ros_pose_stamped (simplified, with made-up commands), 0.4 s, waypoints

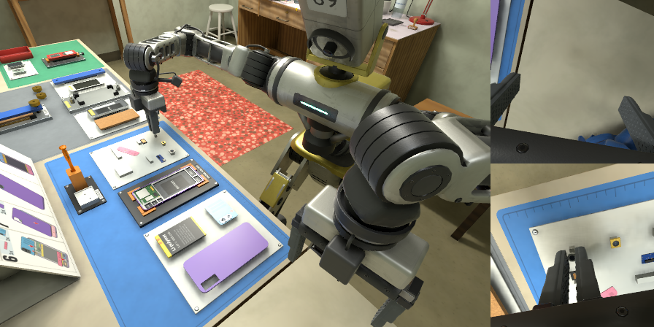R 322 -382 33, 0 0 -100, 12 99 0, 9. L 450 250 177, 0 0 -100, 0 100 0, 110. Base. Camera 661 275 523, -56 -49 -66, -68 73 4
right_pose: {position: {x: 0.3216, y: -0.3821, z: 0.0334}, orientation: {x: -0.062, y: -0.998, z: 0.002, w: 0.001}}
right_gripper: {position: 0.0089}
left_pose: {position: {x: 0.4501, y: 0.2502, z: 0.1769}, orientation: {x: 0.001, y: -1.000, z: 0.000, w: 0.000}}
left_gripper: {position: 0.1100}
base: {forward: 0.0000, left: 0.0000, turn_left: 0.000}

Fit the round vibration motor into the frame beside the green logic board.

right_pose: {position: {x: 0.3221, y: -0.3817, z: 0.0356}, orientation: {x: -0.062, y: -0.998, z: 0.002, w: 0.001}}
right_gripper: {position: 0.0080}
base: {forward: 0.0001, left: 0.0001, turn_left: 0.000}
